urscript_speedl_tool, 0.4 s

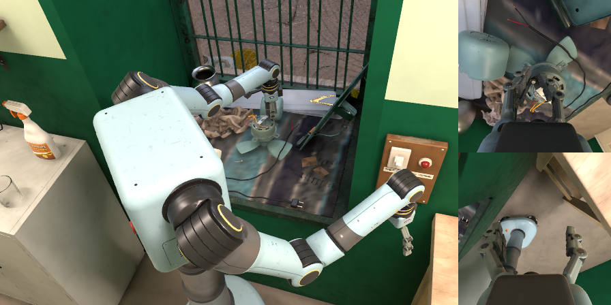R 324 1094 636, 0 100 0, 43 0 -90, 104. L 30 1206 1302, 1 100 1, 9 1 -100, 16. Camera 1342, -9 73 67, 99 12 0

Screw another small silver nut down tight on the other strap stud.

speedl(in_tool([0.000, 0.000, 0.000, 0.00, 0.00, 0.00]), a=5) # right
rq_move(0) # right
speedl(in_tool([-0.001, -0.007, 0.001, -0.01, 0.01, -1.02]), a=5) # left
rq_move(233) # left
